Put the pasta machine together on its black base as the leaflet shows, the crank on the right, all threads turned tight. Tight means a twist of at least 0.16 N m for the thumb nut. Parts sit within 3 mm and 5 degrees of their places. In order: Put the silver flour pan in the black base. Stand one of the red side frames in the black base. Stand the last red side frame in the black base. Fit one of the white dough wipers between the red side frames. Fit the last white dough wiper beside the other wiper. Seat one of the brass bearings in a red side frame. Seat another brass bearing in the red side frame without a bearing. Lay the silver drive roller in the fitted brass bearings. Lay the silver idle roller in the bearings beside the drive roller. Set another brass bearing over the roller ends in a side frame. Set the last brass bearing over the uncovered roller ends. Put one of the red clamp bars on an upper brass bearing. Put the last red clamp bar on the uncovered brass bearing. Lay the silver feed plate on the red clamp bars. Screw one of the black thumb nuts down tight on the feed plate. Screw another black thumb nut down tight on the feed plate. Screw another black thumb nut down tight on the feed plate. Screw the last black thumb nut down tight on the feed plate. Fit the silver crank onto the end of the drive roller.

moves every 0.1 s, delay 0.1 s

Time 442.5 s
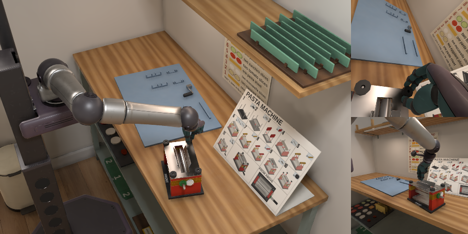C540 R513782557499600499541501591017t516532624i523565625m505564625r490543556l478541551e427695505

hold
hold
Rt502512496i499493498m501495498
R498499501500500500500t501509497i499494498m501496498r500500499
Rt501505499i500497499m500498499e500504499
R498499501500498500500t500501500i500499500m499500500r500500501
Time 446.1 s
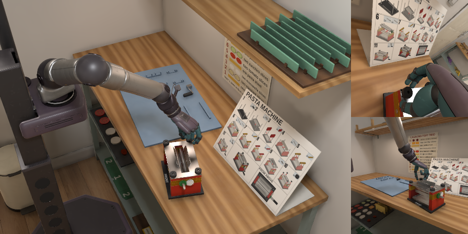C540 R512782557500600499594499465035t515522624i524571625m507572626r490540566l479539559e434673520

R500499500
hold
Rt500506500i500495500m500493500
Rt500512500i500489500m500487500
R500499500501503500500t500512500i500489501
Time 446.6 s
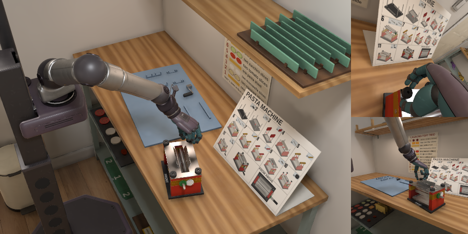C540 R512782557501600500594499466023t515527625i524566625m507565626r490540566l479539559e434673520

R500499500501509500500t500501500i500496500
R500500500501517500500t500504498m499497498e510505505
R500500501500534500500t501512496i499497498m499494497r500500498l500501499
R500500501500551500500t502519494i499494498m499492496r500500497l500500497e533512523
R500499501500563500500t502520494i499494498m499491496r500500497l501500497
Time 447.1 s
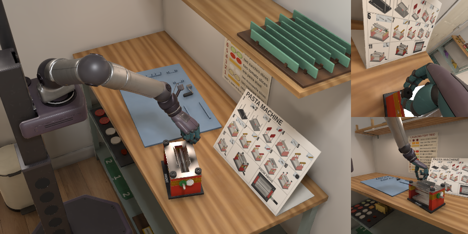C540 R513782557500600501578500438018t515528624i524562625m506562626r490540564l479539558e439675524

R500499500500569500500r500500497l501500497e541522532
R500499500500570500500r500500497
R500499500500570500500t504519494r500500497l500500498
R500499500500570501500r500500497l500500498
R500499500500570501500e527533521
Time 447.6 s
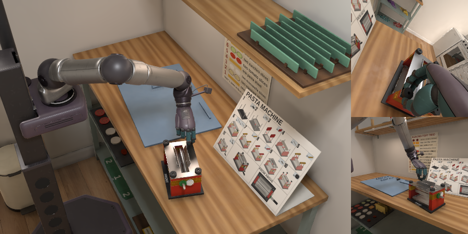C540 R513782557501600501492501400017t514529624i523561625m506562625r491540560l479539554e454685536

R500499499500571501500t504518495r499501498l500501498
R500499499500571500500
R500499499500571500500
R500499499500570500500i499494498r500501499l500501499
R500499498501570500500
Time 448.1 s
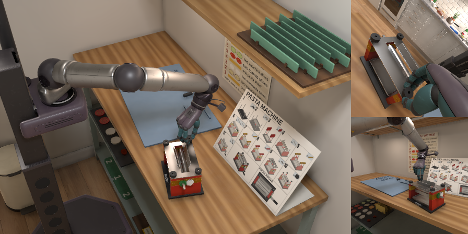C540 R513782557501600500412501453017t514530624i524562625m506563626r490541557l479541552e461698540

R500499498501570500500
R500499498501571500500m500489496r500501499l500501499
R499499498501571500500
R499499498501571500500
R499499498501571499500e465501451
